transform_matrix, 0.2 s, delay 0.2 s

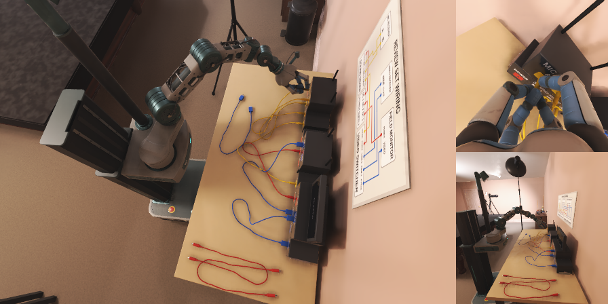R 691 404 104, 72 -11 -68, -15 -99 0, 0, tips 0 -6 157, 31 0 158, 0 13 158, 10 0 141. Base. Camera 506 -336 1064, -13 36 -92, 99 11 -10
matrix: 0.674 -0.153 0.723 0.691 -0.106 -0.988 -0.111 0.404 0.731 -0.002 -0.682 0.104; gripper: 0.000; thumb: 0.000 -0.006 0.157; index: 0.031 0.000 0.158; middle: 0.000 0.013 0.158; ring: 0.010 0.000 0.141
base: 0.000 0.000 0.000

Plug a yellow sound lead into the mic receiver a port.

matrix: 0.671 -0.155 0.725 0.705 -0.109 -0.988 -0.111 0.400 0.733 -0.004 -0.680 0.105; thumb: 0.000 -0.006 0.156; index: 0.031 0.000 0.157; middle: 0.000 -0.001 0.151; ring: 0.007 0.000 0.143
